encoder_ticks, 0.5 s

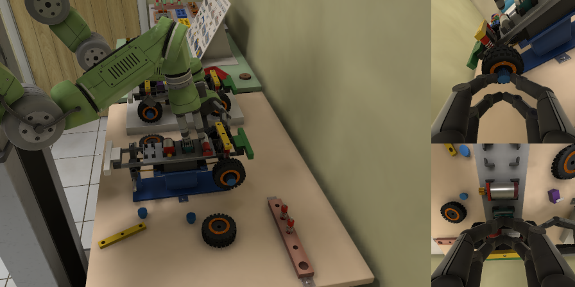R joints -29 -48 66 92 40 -127 -17, 351 -68 164, 17 0 -99, 0 100 0, 0, tips 19 -4 144, 18 5 144, -18 5 146, -18 -4 146. L joints 14 -20 37 59 98 -103 -23, 435 52 82, 21 -89 -41, -79 10 -61, 16, tips 18 17 147, 18 -15 145, -18 -6 143, -18 5 143. Torso joints 815. Base. Camera 281 -809 670, 14 80 -58, 99 -17 0
1714,1504,2802,3092,2505,606,1854,0,19,-4,144,18,5,144,-18,5,146,-18,-4,146,2210,1818,2472,2721,3169,874,1790,16,18,17,147,18,-15,145,-18,-6,143,-18,5,143,815,0,0,2048

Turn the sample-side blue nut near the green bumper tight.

1712,1506,2783,3095,2488,628,1844,0,19,25,125,18,-35,113,-18,-37,113,-18,38,111,2211,1808,2456,2753,3166,899,1667,18,19,19,147,18,-16,146,-18,-7,143,-18,6,143,814,0,0,2048
